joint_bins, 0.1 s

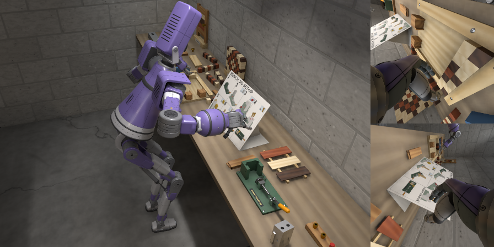R joints 100 117 -81 124 148 -39 -134, 389 -373 1025, 79 0 -62, 0 100 0, 44, tips 15 17 125, 24 76 125, 6 76 125, -10 40 66. L joints 0 43 53 114 85 -80 -118, 375 486 915, 71 32 -63, -14 94 32, 50, tips 15 -15 124, 24 -79 125, 6 -80 126, -10 -40 66. Torso joints 405. Base. Camera -312 -1477 1966, 26 76 -59, 95 -32 0

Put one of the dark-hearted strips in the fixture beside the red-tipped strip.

128 128 128 128 128 128 128 117 128 128 128 128 128 128 128 128 128 128 128 128 134 129 118 132 112 138 150 133 128 128 128 128 128 128 128 128 128 128 128 128 128 128 128 128
